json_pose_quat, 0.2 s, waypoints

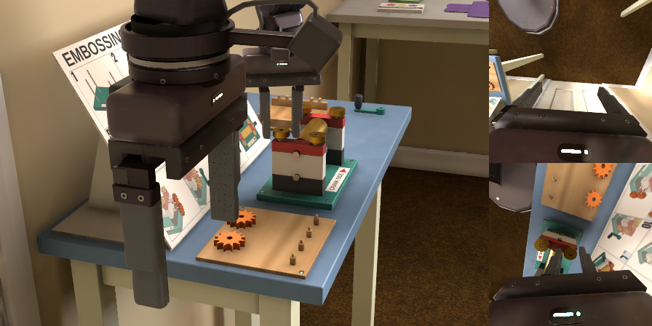R 554 -149 112, 0 0 -100, 92 40 0, 33. L 433 420 242, 0 0 -100, 0 100 0, 110. Base. Camera 239 812 484, 34 -86 -39, -93 -35 -2
{"right": {"position": [0.554, -0.149, 0.112], "rotation": [0.000, 0.549, 0.836, -0.001], "gripper": 0.033}, "left": {"position": [0.433, 0.420, 0.242], "rotation": [0.001, 0.000, -1.000, 0.001], "gripper": 0.110}, "base": [0.000, 0.000, 0.000]}

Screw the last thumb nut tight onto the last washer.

{"right": {"rotation": [0.000, 0.549, 0.836, 0.000], "gripper": 0.017}, "left": {"rotation": [0.000, 0.000, -1.000, 0.001]}}
